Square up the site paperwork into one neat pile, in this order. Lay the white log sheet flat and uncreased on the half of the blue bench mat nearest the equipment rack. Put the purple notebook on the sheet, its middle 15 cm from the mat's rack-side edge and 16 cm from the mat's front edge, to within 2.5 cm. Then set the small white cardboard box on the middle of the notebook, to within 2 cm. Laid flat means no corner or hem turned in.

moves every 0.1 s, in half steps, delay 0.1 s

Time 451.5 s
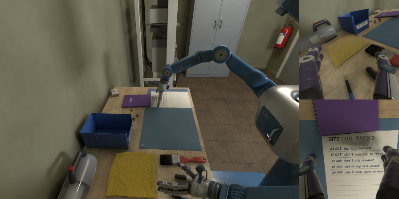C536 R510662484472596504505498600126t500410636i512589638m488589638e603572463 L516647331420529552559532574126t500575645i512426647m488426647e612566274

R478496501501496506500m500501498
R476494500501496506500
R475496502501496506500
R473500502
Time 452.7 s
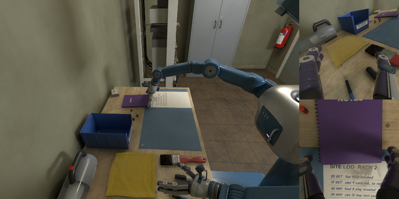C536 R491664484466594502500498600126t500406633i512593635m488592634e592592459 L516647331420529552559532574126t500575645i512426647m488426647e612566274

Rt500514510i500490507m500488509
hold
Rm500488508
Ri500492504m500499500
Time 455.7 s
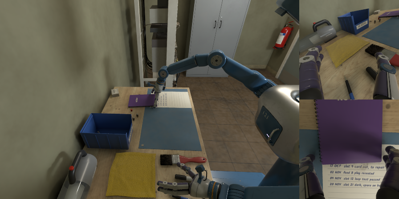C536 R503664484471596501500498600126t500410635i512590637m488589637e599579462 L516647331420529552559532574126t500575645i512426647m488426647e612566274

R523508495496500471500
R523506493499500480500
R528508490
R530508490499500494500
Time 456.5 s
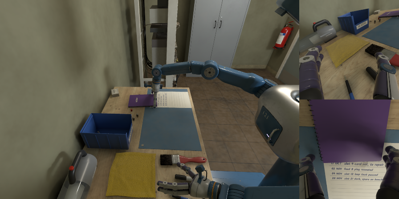C536 R503664484488599500499500600126t500410635i512590637m488589637e591594459 L516647331420529552559532574126t500575645i512426647m488426647e612566274

R527500494
R527498494
hold
hold
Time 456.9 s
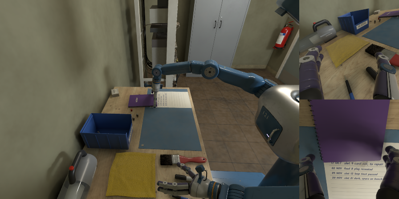C536 R503663484488599500500500600126t500410635i512590637m488589637e591593459 L516647331420529552559532574126t500575645i512426647m488426647e612566274

R526504492
hold
R525504494
R525510494500500502500
R525518494
R525518494499500504500
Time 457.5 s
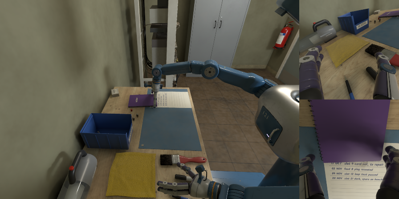C536 R503664484487599500499500600126t500410635i512590637m488589637e592592459 L516647331420529552559532574126t500575645i512426647m488426647e612566274

R525520494500500502500
R523514495
hold
hold
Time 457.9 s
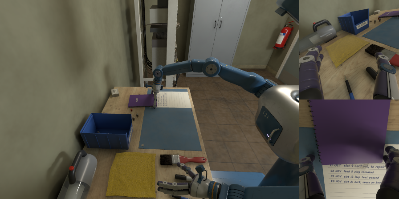C536 R503665484483599500499499600126t500410635i512590637m488589637e593590460 L516647330420529552559532574126t500575645i512426647m488426647e612566274

Rt500505504i500492505m500495504
Rt500511508i500488508m500489508
Ri500494504m500489507
Rt500500499i500498500m500499500
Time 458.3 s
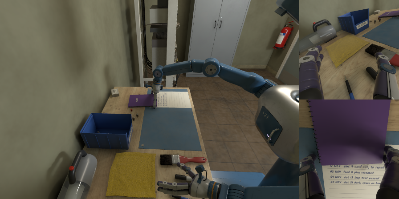C536 R503665484483599501499499600126t500414639i512586640m488587639e593590460 L516647331420529552559532574126t500575645i512426647m488426647e612566274

Rt500512505i500488506m500489505
Rt500520508i500481508m500482507
Rt500524510i500478509m500479509
Rt500523509
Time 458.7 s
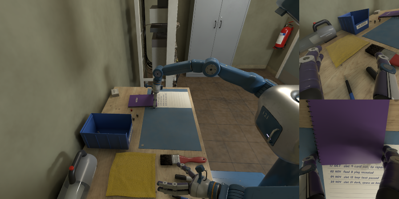C536 R502665484483599501499499600126t500415640i512584641m488585640e593590460 L516647330420529552559532574126t500575645i512426647m488426647e612566274

hold
hold
R528510492
R528508492
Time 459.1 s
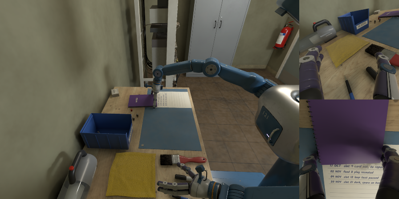C536 R503665484483599501499499600126t500416640i512583641m488584641e593590460 L516647330420529552559532574126t500575645i512426647m488426647e612566274

R528502492
R527496494
R530494492
R533496495498502498500
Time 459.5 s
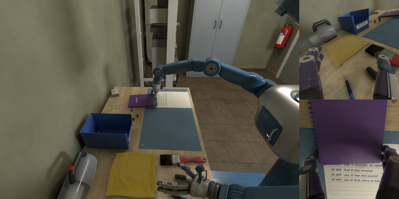C536 R503663484484599501499499600126t500415640i512583641m488584641e593589460 L516647331420529552559532574126t500575645i512426647m488426647e612566274

R541494498
R550492502500502498500
R560492503501504496500
R572496505
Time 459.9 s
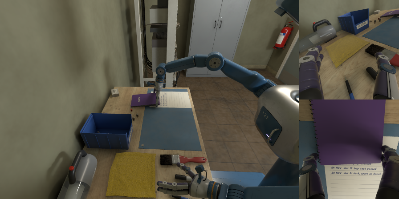C536 R509661484484599501500499600126t500415640i512583642m488584641e597581461 L516647331420529552559532574126t500575645i512426647m488426647e612566274

R582498509499504496500
R586496509500504498500
R592496510500504500500
R594498510500504500500
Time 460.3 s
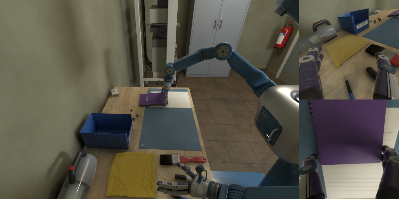C536 R525662486486599501502499600126t500415640i512583642m488584641e608569467 L516647331420529552559532574126t500575645i512426647m488426647e612566274

R596498509500504498500
R594498508500504498500
R588500510500504498500
R577500510500504498500
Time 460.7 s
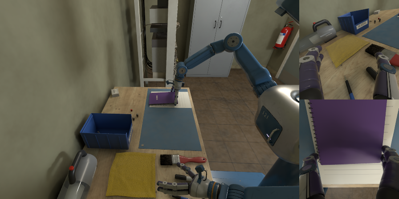C536 R545662487485599501504499600126t500415640i512583642m488584641e628562481 L516647331420529552559532574126t500575645i512426647m488426647e612566274

R554502506500504500500
R534504505500502502500
R520506503
R512504502500502502500
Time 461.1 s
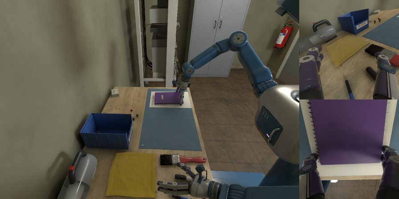C536 R551663488483599502505499600126t500415640i512583642m488584641e635563487 L516647331420529552559532574126t500575645i512426647m488426647e612566274

R510502502
R512500502
R512500502500500500500
hold
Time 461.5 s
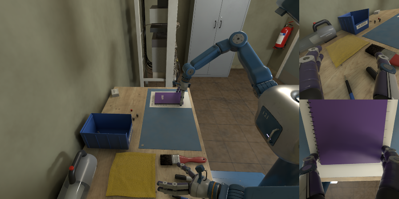C536 R551664488482598502506499600126t500415640i512583642m488584641e636563488 L516647331420529552559532574126t500575645i512426647m488426647e612566274

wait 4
R510498502
R510500502
hold
hold
